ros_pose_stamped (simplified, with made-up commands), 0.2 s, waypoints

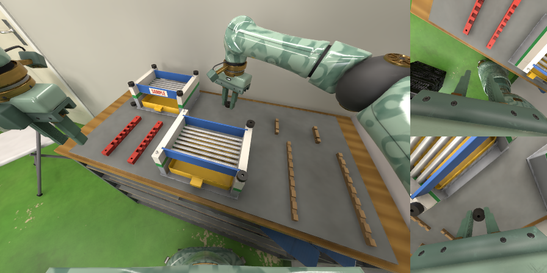R 611 -89 138, 0 0 -100, 66 75 0, 25. L 375 300 220, 1 0 -100, -2 -100 0, 36. Base. Head 0 50. Camera 183 0 456, 64 0 -77, 0 -100 0
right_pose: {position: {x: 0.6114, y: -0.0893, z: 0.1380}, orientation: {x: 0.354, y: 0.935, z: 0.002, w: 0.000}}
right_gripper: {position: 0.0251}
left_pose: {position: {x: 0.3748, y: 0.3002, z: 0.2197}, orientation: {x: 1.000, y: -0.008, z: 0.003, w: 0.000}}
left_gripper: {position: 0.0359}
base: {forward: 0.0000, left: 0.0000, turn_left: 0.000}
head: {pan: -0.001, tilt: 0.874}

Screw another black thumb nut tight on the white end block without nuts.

right_pose: {position: {x: 0.6010, y: -0.0433, z: 0.1503}, orientation: {x: 0.161, y: 0.987, z: 0.001, w: 0.000}}
right_gripper: {position: 0.0191}
left_pose: {position: {x: 0.3748, y: 0.3004, z: 0.2196}, orientation: {x: 1.000, y: -0.008, z: 0.003, w: 0.001}}
